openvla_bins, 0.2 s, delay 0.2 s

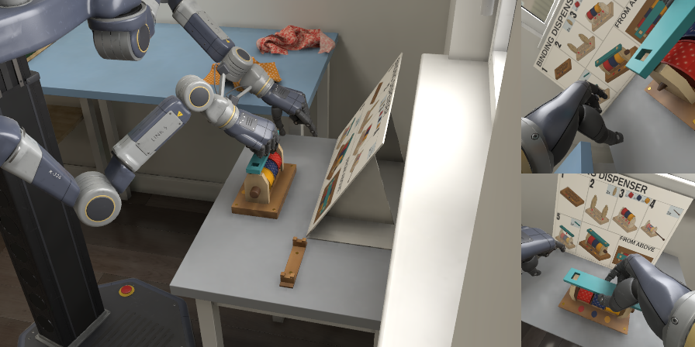R 7 -58 1425, 15 52 84, 96 12 -25, 17, tips 15 24 125, 15 66 126, 6 45 63, -10 43 56, -22 42 51. L 97 -108 1593, 34 72 60, -84 -5 54, 55, tips 15 1 124, 15 -95 126, 6 -43 74, -10 -41 66, -21 -39 60. Base. Camera 895, -5 -82 -57

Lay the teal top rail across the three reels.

128 131 130 129 128 128 6 128 128 128 128 128 128 128 128 128 128 128 128 128 128 128 128 128 128 128 128 128 146 128 128 128 128 128 128 128 128 128 128 128 128 128 128 128 128 128 128
